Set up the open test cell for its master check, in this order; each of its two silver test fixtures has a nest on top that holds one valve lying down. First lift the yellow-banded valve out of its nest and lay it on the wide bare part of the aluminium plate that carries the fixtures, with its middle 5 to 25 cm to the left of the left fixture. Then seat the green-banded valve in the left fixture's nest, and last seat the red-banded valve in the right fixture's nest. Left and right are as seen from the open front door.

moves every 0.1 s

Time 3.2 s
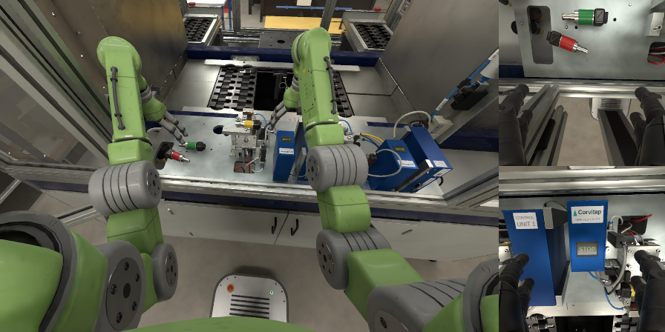C555 R539614378500600500400500509126t518426647i518574647m482574647r482426647e546579305 L426614364500600500600500491126t518574647i518426647m482426647r482574647e442579293

R501499498 L501499498t500499500i500501500m500501500r500499500
L505500501501507500500t500494500i500506500m500506500r500494500
L511500506502519500500t500489500i500512500m500512500r500488500
L518501511504530500500t500489500i500511500m500511500r500489500
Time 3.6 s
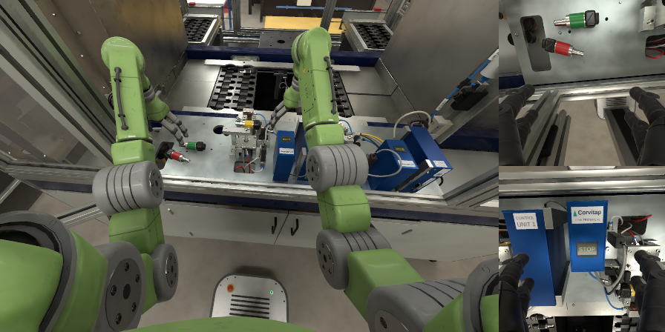C555 R540614378500600500400500509126t518426647i518574647m482574647r482426647e546578305 L429614366500600502597500474114t518565647i518436647m482436647r482564647e443580294

L522502513507537501500t500491500i500511500m500511500r500489500
L524503513509540502500t500494500i500511500m500511500r500489500
L524502513510541502500t500495500i500511500m500511500r500489500e508518502
Re500499502 L523502514508541503500t500495500i500511500m500511500r500489500e507512504
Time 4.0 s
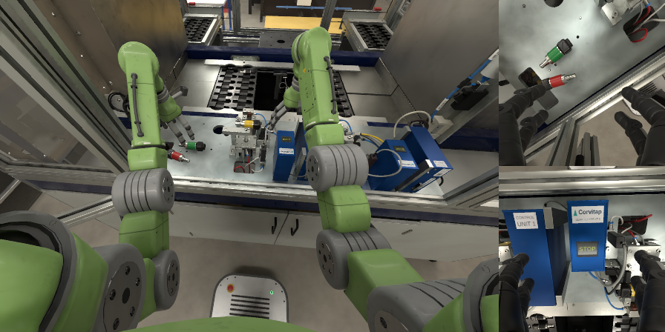C555 R540614377500600500400500509126t518426647i518574647m482574647r482426647e546578305 L438615373502599513567509426091t518556647i518449647m482449647r482551647e446587295

Re500498502 L523502515507541504500t500493500i500511500m500511500r500489500e507506507
L523502515505541504500t500492500i500511500m500511500r500489500e507501507
L523501515505541505500t500491500i500511500m500511500r500489500
L523502515506541506500t500491500i500510500m500510500r500490500
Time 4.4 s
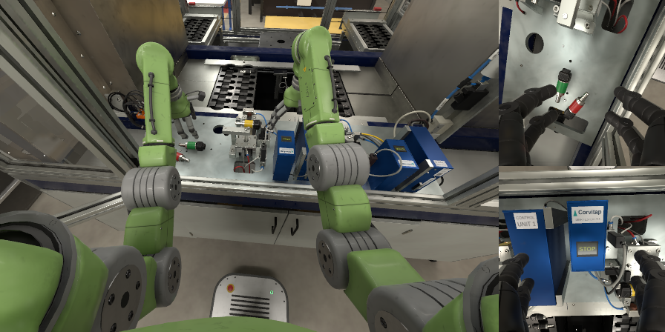C555 R539613378500600500400500509126t518426647i518574647m482574647r482426647e546577305 L447616380504598519514518403068t518546647i518462647m482462647r482538647e449588298

L524502515506540506500t500491500i500505500m500505500r500495500
L523502514506540506500t500492500i500504500m500504500r500497500
L523502514506540507500t500499499i500503499m500503499r500497499
L523502514507540507500t500490498i500517496m500517496r500483496
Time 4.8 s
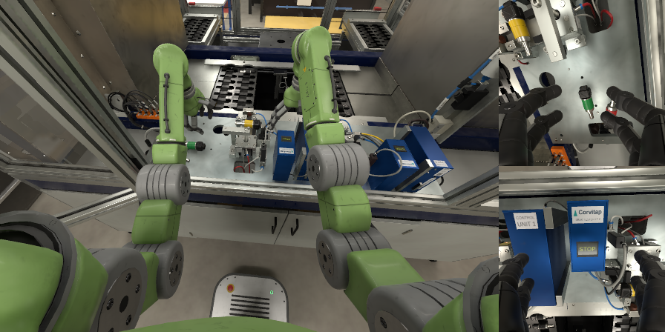C555 R539613377500600500400500509126t518426647i518574647m482574647r482426647e546578305 L457617386507597523457524413054t518538646i518468646m482468646r482532646e452593303

L524502515507540508500t500497500i500501500m500501500r500499500
L523502515508540508500i500499500m500499500r500501500
L523502514508540508500t500500501i500492502m500492502r500508502
L522502514508539509500
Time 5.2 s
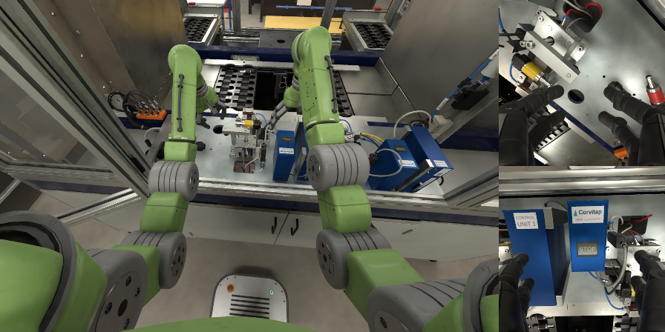C555 R539613377500600500400500509126t518426647i518574647m482574647r482426647e545578305 L466619393511596528414523454049t518534647i518469646m482469646r482531646e456596308

L523502514508539510500
L523502514509539510500i500499500m500499500r500501500
L523502514509539511500
L523502514509539511500
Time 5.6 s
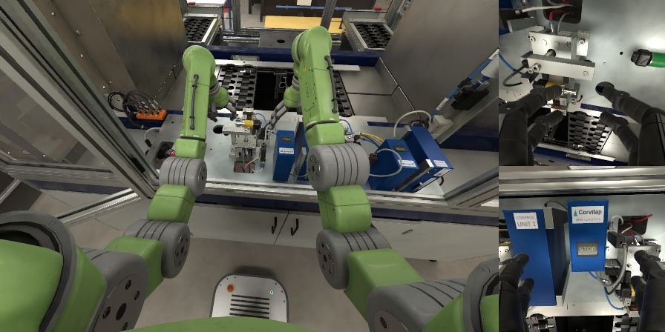C555 R539613377500600500400500509126t518426647i518574647m482574647r482426647e545578305 L476620400513594532401511509050t518533647i518467647m482467647r482533647e460599312

L523501515510539511500
L523502515510538512500
L522502515510538513500
L523502514510538513500
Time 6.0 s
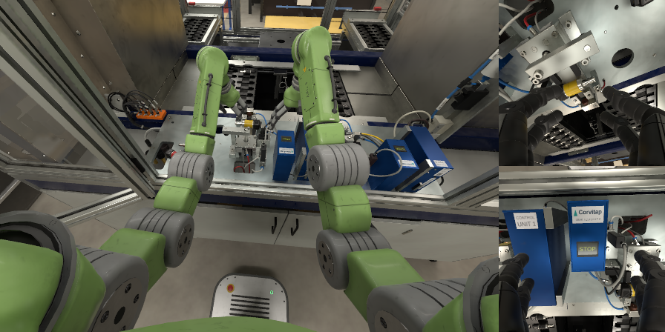C555 R539613377500600500400500509126t518426647i518574647m482574647r482426647e545578305 L486621407516592536421490560050t518533647i518467647m482467647r482533647e464599316

L522502514511538513500
L523503514510538513500
L523504514507537514500
L523507515506537515500
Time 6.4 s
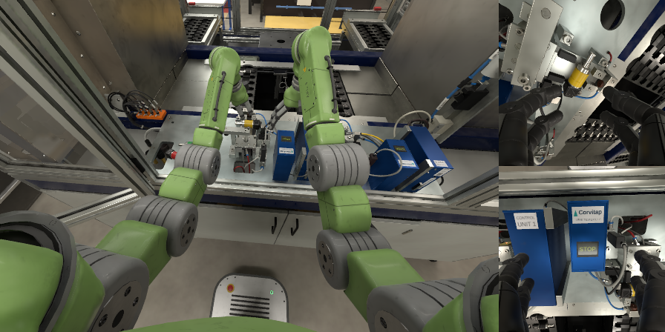C555 R539613377500600500400500509126t518426647i518574647m482574647r482426647e545578305 L495623414518591537466471590050t518533647i518467647m482467647r482533647e468596320

L523511515506538515500
L519519513506533512500
L514525509506524509500
L508523504504514505500
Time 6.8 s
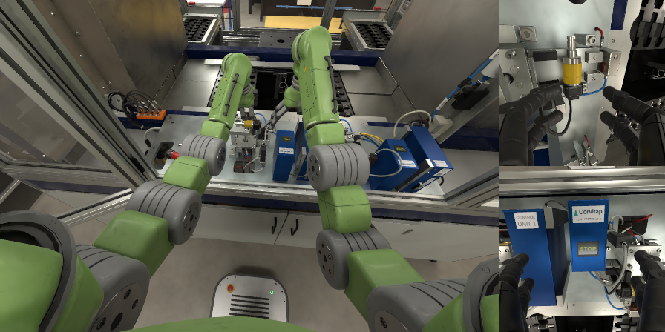C555 R539613377500600500400500509126t518426647i518574647m482574647r482426647e545577304 L503632419518592535511462592050t518533647i518467647m482467647r482533647e472590323

R499499498 L503511500503506502500
hold
hold
hold
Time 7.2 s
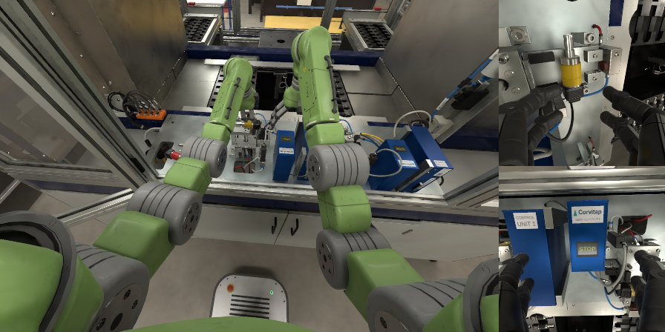C555 R539613377500600500400500509126t518426647i518574647m482574647r482426647e545578305 L503633420518591537514461591050t518533647i518467647m482467647r482533647e472592323

hold
L499499498
L499499497
hold
L499498497
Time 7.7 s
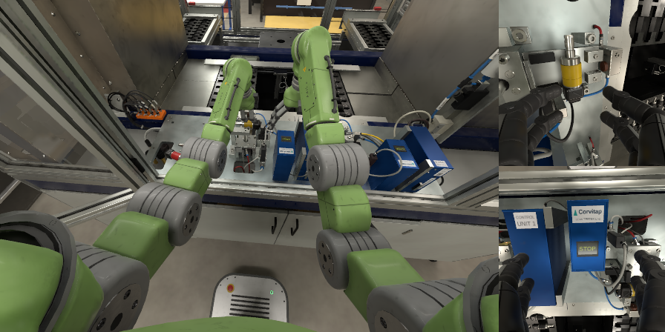C555 R539613377500600500400500509126t518426647i518574647m482574647r482426647e545577305 L503633419518591537514461591050t518533647i518467647m482467647r482533647e472592323

hold
hold
L505511502500497501500
L511523505500493503500
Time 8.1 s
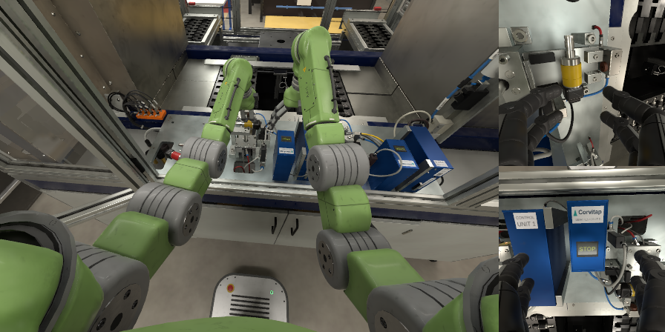C555 R539613377500600500400500509126t518426647i518574647m482574647r482426647e545578305 L503634420517591537512461591050t518533647i518467647m482467647r482533647e473592323

L511528505500494503500
L508526503501496502500
L503524500
L500520498
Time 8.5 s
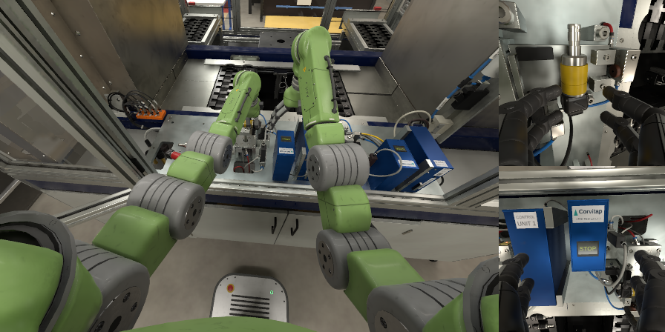C555 R539613377500600500400500509126t518426647i518574647m482574647r482426647e545578305 L506646422512592537508462592050t518533647i518467647m482467647r482533647e476589324

L499514497
L499510497
hold
L499502497
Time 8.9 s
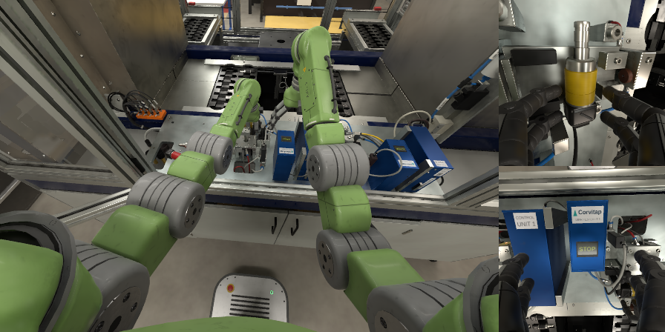C555 R539613377500600500400500509126t518426647i518574647m482574647r482426647e545578305 L507651422512592538508461592050t518533647i518467647m482467647r482533647e476589324

hold
Lt500497500i500503500m500503500r500497500
Lt500495500i500505500m500505500r500495500
Lt500495500i500505500m500505500r500495500
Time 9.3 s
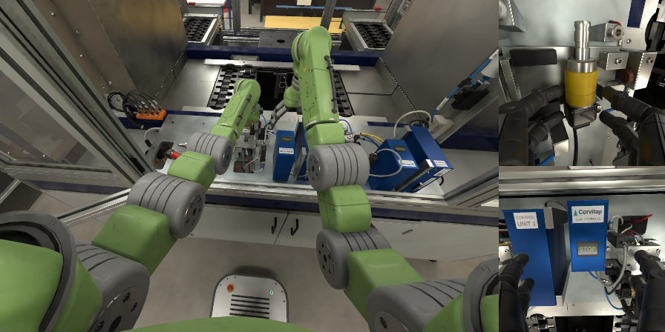C555 R539613377500600500400500509126t518426647i518574647m482574647r482426647e545577305 L506651422512592538508461592045t518530647i518469647m482469647r482531647e476589324

Lt500494500i500505500m500505500r500495500
Lt500494500i500505500m500501500r500499500
Lt500494500i500500499
L500498497t500494500
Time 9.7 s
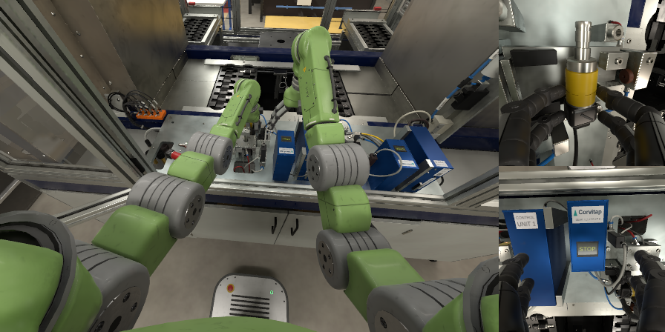C555 R539613377500600500400500509126t518426647i518574647m482574647r482426647e545578305 L506651422512592538508461592036t518524647i518472647m482471647r482530647e476589324

Lt500494498i500511497m500511497r500489497
Lt500489496i500522494m500521494r500479494
Lt500484493i500530490m500529490r500473491
Li500528490m500527491
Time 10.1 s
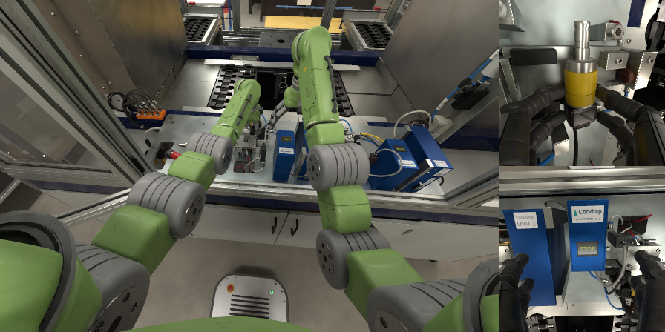C555 R539613377500600500400500509126t518426647i518574647m482574647r482426647e545577305 L507651422512592538508461592033t518522647i518473646m482473646r482527646e476589324

L499498497m500526491
Li500527491
hold
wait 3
L499497496
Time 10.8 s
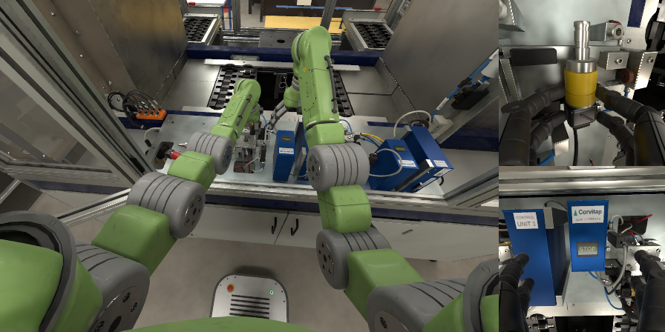C555 R539613377500600500400500509126t518426647i518574647m482574647r482426647e545577305 L507651422512592538508461592033t518522646i518473646m482473646r482527646e476589324

hold
hold
hold
L499487497
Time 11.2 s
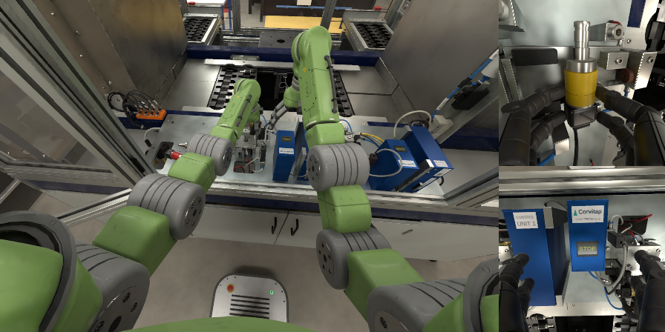C555 R539613377500600500400500509126t518426647i518574647m482574647r482426647e545577305 L507651422512592538508461592033t518522646i518473647m482473646r482527646e476590323

L497476497
L490464497500499500500
L479461496499498500500
L463468496500498500500
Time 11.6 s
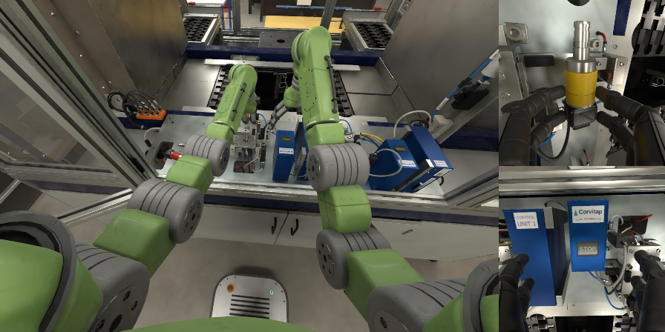C555 R539613377500600500400500509126t518426647i518574647m482574647r482426647e545577305 L501637422512592538506461592033t518522646i518473647m482473646r482527646e474591323

L449481496500497501500
L443493496499496501500
L442497497499496500500
L442505497499496500500
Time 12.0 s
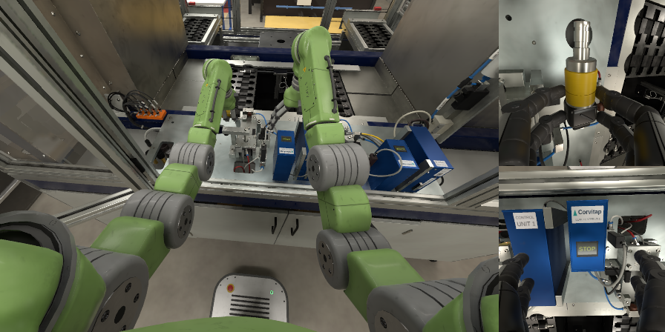C555 R539613377500600500400500509126t518426647i518574647m482574647r482426647e545577305 L478635421510592538501461592033t518522646i518473647m482473646r482527646e464596322

L445511497500496501500
L453523496500497501500
L462534496500498501500
L476539497500498501500
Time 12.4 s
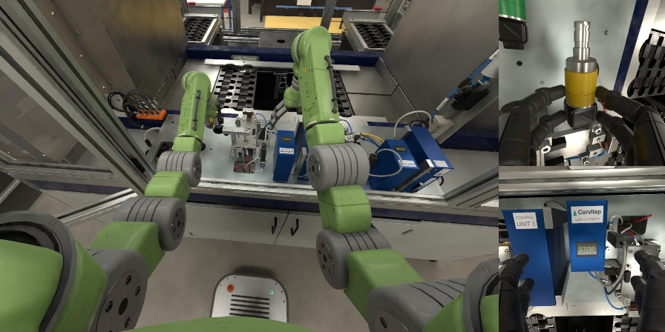C555 R539613377500600500400500509126t518426647i518574647m482574647r482426647e546578305 L460646420507592538498462592033t518522646i518473647m482473646r482527646e455602320

L488535498
L497522498
hold
hold
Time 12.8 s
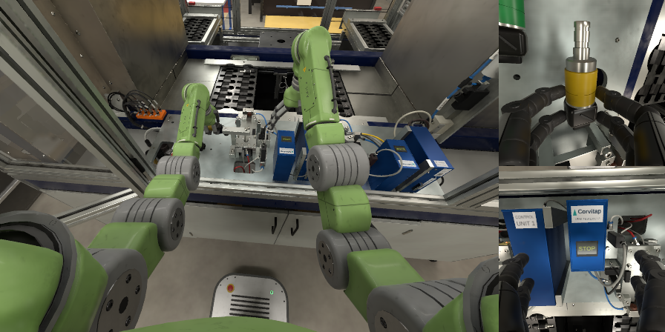C555 R539613377500600500400500509126t518426647i518574647m482574647r482426647e545578304 L458654420507592538497462592033t518522646i518473647m482473646r482527646e453605318

hold
hold
hold
L501498499
L502499499
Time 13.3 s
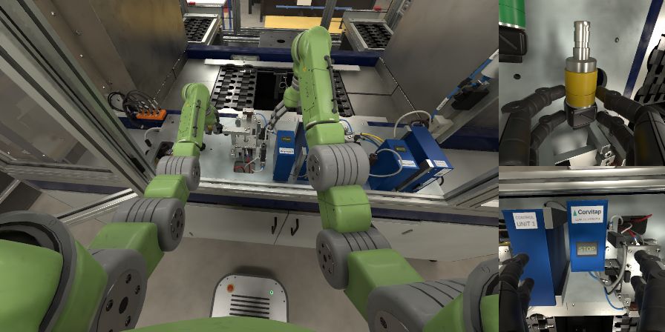C555 R539613377500600500400500509126t518426647i518574647m482574647r482426647e546578305 L458654420507592539497461592033t518522646i518473647m482473646r482527646e453605319

L502498499
hold
hold
hold
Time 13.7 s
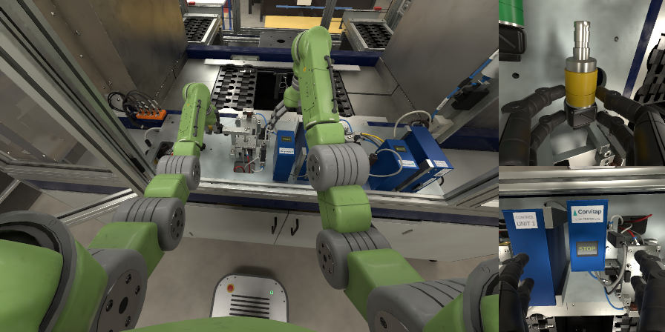C555 R539613377500600500400500509126t518426647i518574647m482574647r482426647e545577305 L458654421507592539497461592033t518522646i518473647m482473646r482527646e453605319

L500511498
L500522498
L500527497
L500522498501500500500
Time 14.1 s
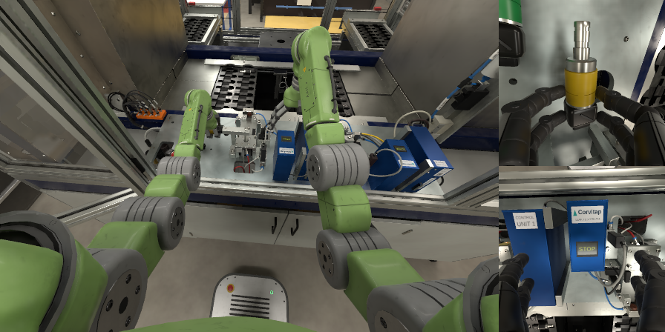C555 R539613377500600500400500509126t518426647i518574647m482574647r482426647e545578305 L458661421507592538497462592033t518522646i518473647m482473646r482527646e453606319

L500517498
L500512498t500488496i500521493m500520494r500481494
L501505498t500496499i500507499m500507499r500493499
L501501497t500501500i500499500m500499500r500501500
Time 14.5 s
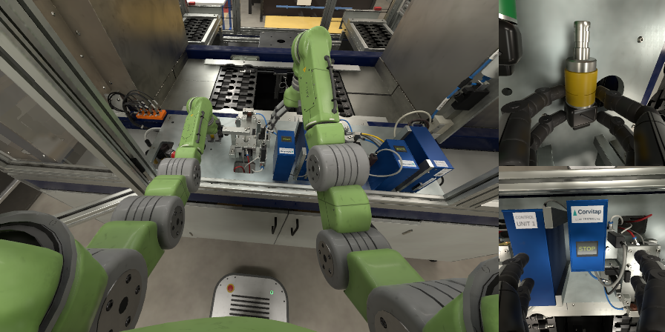C555 R539613377500600500400500509126t518426647i518574647m482574647r482426647e545578305 L458667421507592539497461592033t518522646i518473647m482473647r482528647e453607318

Lt500501500i500499500m500499500r500501500
Lt500501500i500499500m500498500r500501500
Lt500502500i500498500m500498500r500501500
Lt500506500i500495500m500495500r500504500
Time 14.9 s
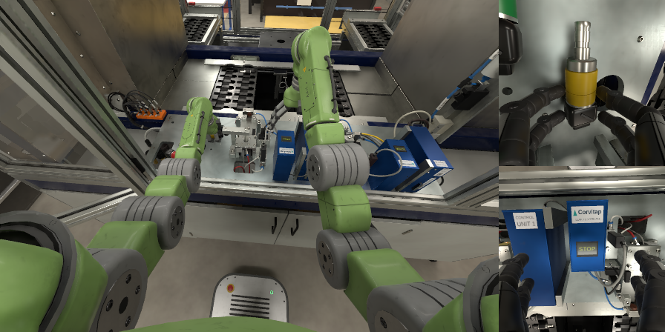C555 R539613377500600500400500509126t518426647i518574647m482574647r482426647e545578305 L458667421507592539497461592038t518525647i518471647m482470647r482530647e453607318

Lt500507500i500496500r500505500
Lt500505500i500499500m500498500r500503500
Lm500501500r500499500
hold
hold
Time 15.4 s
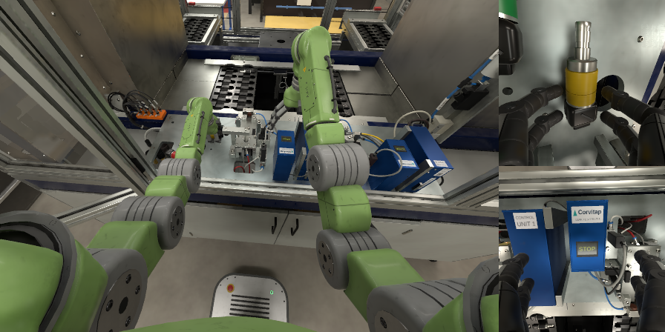C555 R539613377500600500400500509126t518426647i518574647m482574647r482426647e545578305 L458667421507592539497461592047t518532647i518468647m482468647r482533647e453607318

L500489498t500501500i500499500m500499500r500501500
L499477498m500499500r500501500
L494469493498500504500t500501500
L488469486495500509500
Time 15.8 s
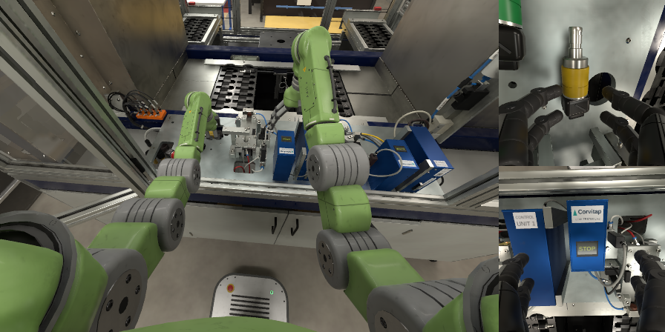C555 R539613377500600500400500509126t518426647i518574647m482574647r482426647e545577305 L457660420505592538498462592049t518532647i518468647m482467647r482533647e453607318

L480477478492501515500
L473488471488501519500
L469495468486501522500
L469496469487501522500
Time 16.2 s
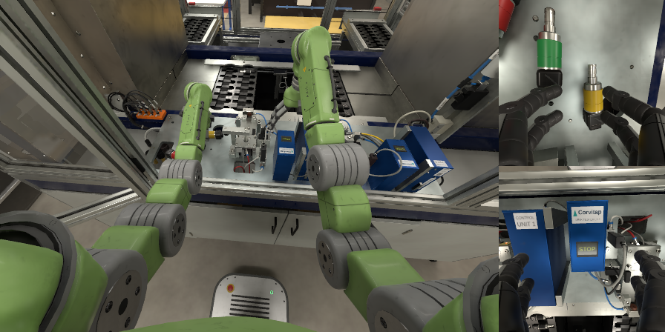C555 R539613377500600500400500509126t518426647i518574647m482574647r482426647e545578305 L446654409483595525507476597049t518533647i518467647m482467647r482533647e455607317

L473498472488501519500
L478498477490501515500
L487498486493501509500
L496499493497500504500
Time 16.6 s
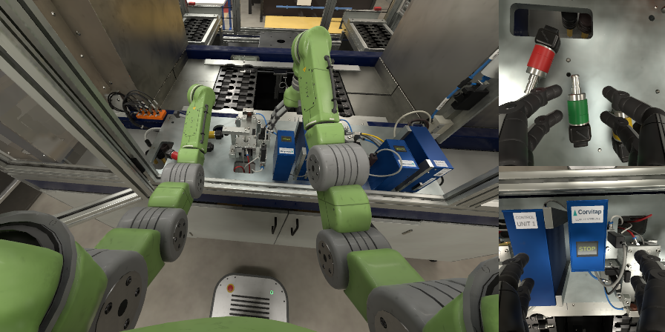C555 R539613377500600500400500509126t518426647i518574647m482574647r482426647e545577305 L436653400463592513513491599049t518533647i518467647m482467647r482533647e456608315

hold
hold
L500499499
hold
